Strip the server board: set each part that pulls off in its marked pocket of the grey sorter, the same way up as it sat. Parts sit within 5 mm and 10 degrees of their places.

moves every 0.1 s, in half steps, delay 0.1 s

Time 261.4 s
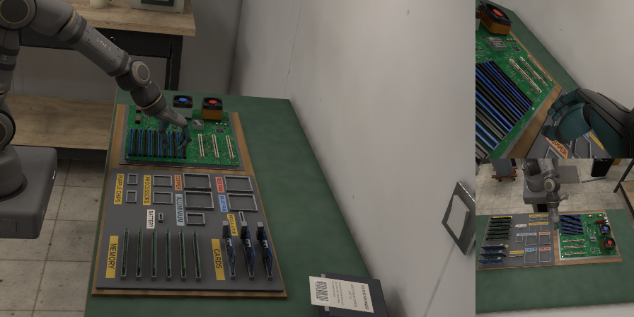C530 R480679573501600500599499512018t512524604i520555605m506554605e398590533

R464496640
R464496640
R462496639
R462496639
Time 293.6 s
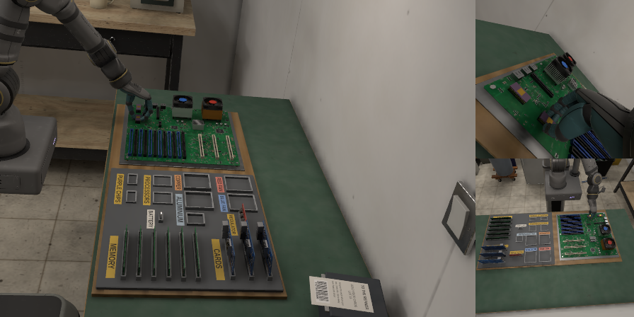C530 R451690627500600500599500512010t513528604i520550606m506551606e390591575

R501480498
R501474498
R502472501
R502476501
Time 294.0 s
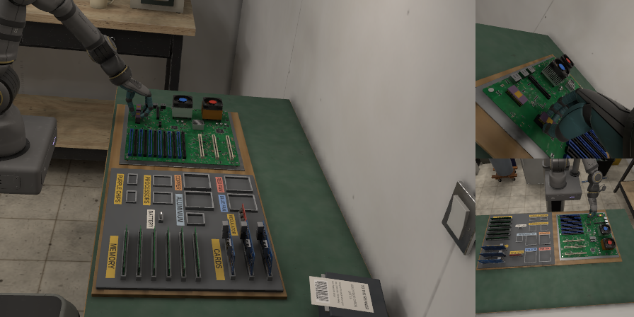C530 R451687627500600500599500511010t513528604i520550606m506550605e387590575

hold
hold
hold
R501500498
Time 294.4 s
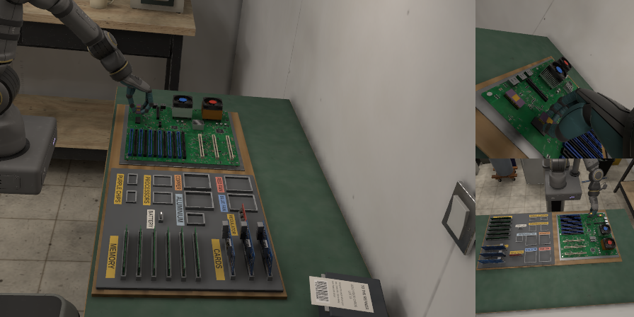C530 R451685627500600500599500512010t513528604i520550606m506550605e385589574

hold
R504500487t501514495i498493497m499493497
R512500468t501512496i499494498m499494497
R523502442t501511497m499494498
R532502414t501510497m499495498
R539502391i499495498
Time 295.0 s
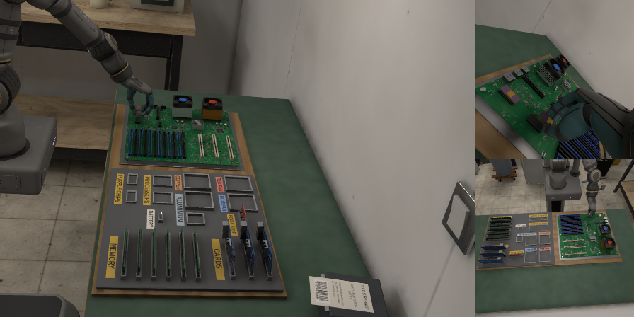C530 R452685623500600500599500512011t513527604i520550605m505550605e384589573

R542502373t501509497
R542502368
R535502370i499495499m500496498
R530500377
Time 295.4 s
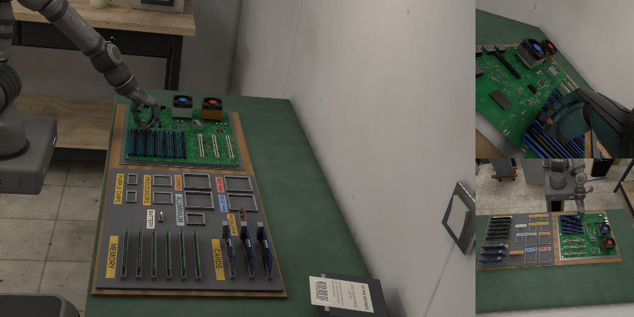C530 R458686604499600500599501512011t513527604i520550605m505550606e379588571

R525500388t501509498
R519500399
R515500406
R512500403
